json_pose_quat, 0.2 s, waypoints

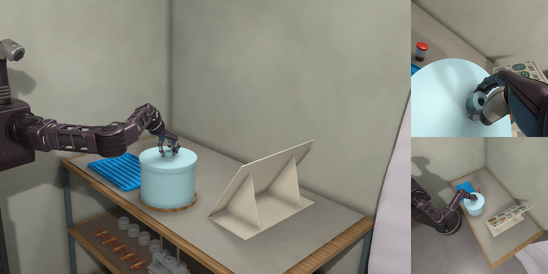R 502 -371 203, 0 0 -100, 94 -35 0, 28, tips 13 18 104, 20 57 105, 5 59 105, -9 36 47, -18 35 42. Base. Camera -580 -1456 835, 72 60 -34, 65 -76 4
{"arm": {"position": [0.502, -0.371, 0.203], "rotation": [0.000, 0.822, 0.570, -0.002], "gripper": 0.028, "thumb": [0.013, 0.018, 0.104], "index": [0.020, 0.057, 0.105], "middle": [0.005, 0.059, 0.105], "ring": [-0.009, 0.036, 0.047], "little": [-0.018, 0.035, 0.042]}, "base": [0.000, 0.000, 0.000]}

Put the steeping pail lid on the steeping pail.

{"arm": {"position": [0.502, -0.371, 0.200], "gripper": 0.013, "thumb": [0.016, 0.051, 0.091], "index": [0.018, 0.041, 0.099], "middle": [0.005, 0.043, 0.098]}}
